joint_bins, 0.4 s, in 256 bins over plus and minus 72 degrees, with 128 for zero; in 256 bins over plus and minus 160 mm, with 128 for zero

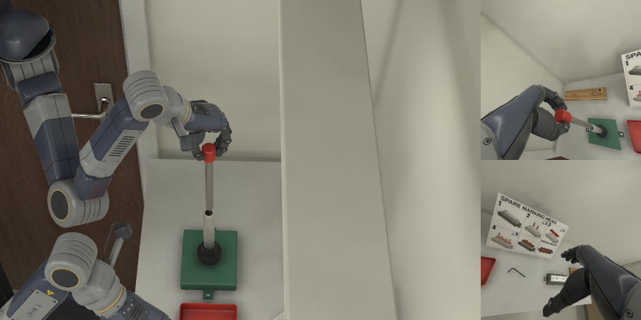R joints 17 64 -28 93 24 -112 22, 566 -175 402, 0 0 -100, 100 0 0, 96, tips 15 -12 123, 21 106 124, 4 106 125, -13 107 122, -28 104 102. L joints -38 68 31 100 -77 -113 12, 483 215 430, 0 -1 -100, -57 -82 0, 20, tips 15 -30 124, 24 -64 125, 6 -65 125, -10 -43 56, -22 -42 50. Torso joints 735. Base. Camera 918 -650 1664, -24 56 -79, 91 42 2

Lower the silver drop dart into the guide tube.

128 128 128 128 128 128 128 255 128 128 128 128 128 128 128 128 128 128 128 128 128 128 128 125 127 132 129 127 131 128 14 128 128 128 128 129 128 128 128 128 128 128 128 128 128 128 128 128 128 128
